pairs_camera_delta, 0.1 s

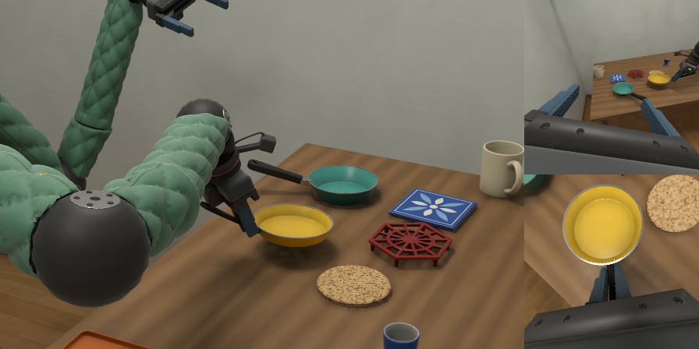R -23 87 1452, 33 78 53, 46 36 -81, 12. L -121 -339 1845, 81 43 -39, -58 59 -56, 110. Camera 729, 0 -92 -40

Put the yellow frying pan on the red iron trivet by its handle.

R: position x=+1 y=-5 z=-2 rotation rx=+0.4 ry=+0.3 rz=-0.7 grip=-12 | L: position x=+0 y=+0 z=+0 rotation rx=-0.1 ry=+0.0 rz=+0.0
